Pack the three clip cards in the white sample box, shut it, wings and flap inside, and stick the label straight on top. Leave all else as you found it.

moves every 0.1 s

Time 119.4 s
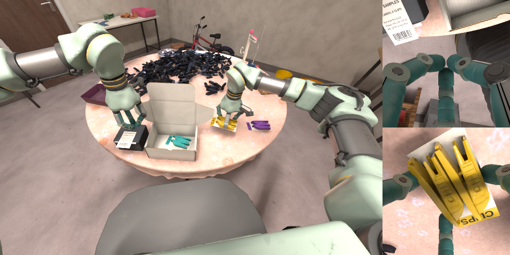C548 R541614365502600507402503482066t500463646i542523646m467518646e597555319 L448584333500600500599500513004t500510647i508495646m491495646e387532298 E492548

R496482438499493500500t500503499m508503499
R482486444499493500500
R467489453499493500500
R450493469499494500500
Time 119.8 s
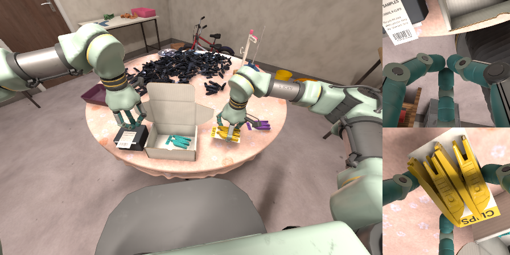C548 R536609345502600507404503474066t500463646i542523646m468519646e601553316 L448583333500600500599500513004t500510647i508495646m491495646e387532298 E492548

R440496484499494500500
R436498497500493500500
R436499505500493500500
R437500510500493500500
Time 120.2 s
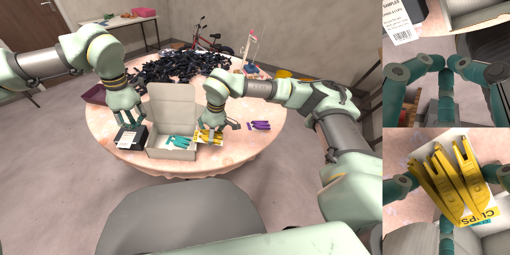C548 R516609342501600507406504466066t500463646i542523646m468519646e584554325 L448584333500600500599500513004t500510647i508495646m491495646e387532298 E492548

R438500514500494500500
R441500515500494500500
R445499515500494501500
R453499513501494501500
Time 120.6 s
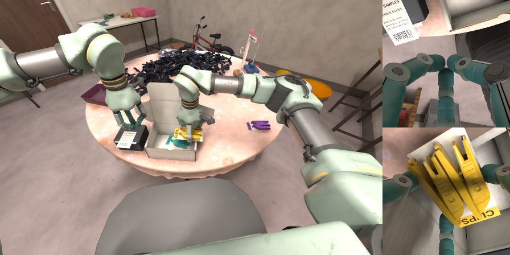C548 R495609348501600506409504459066t500463646i542523646m468519646e563553331 L448584333500600500599500513004t500510647i508495646m491495646e387532298 E492548

R462499510501496501500
R477499506
hold
hold
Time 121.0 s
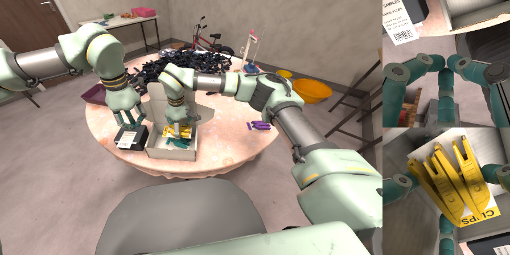C548 R485609351501600507410504456066t500463646i542523646m468519646e553553332 L448584333500600500599500513004t500510647i508495646m491495646e388532298 E492548

hold
hold
hold
R501499499500499500500t501502500i485494498
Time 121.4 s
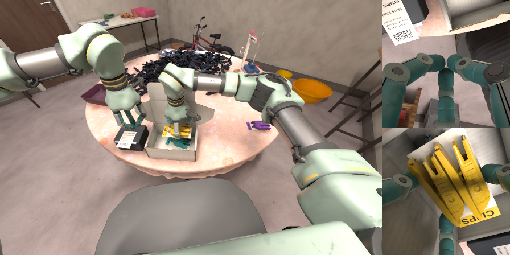C548 R485609351500600507410503456066t500463646i542523646m468519646e553553332 L448584333500600500599500513004t500510647i508495646m491495646e387532298 E492548

R502499499
hold
hold
Ri486493498
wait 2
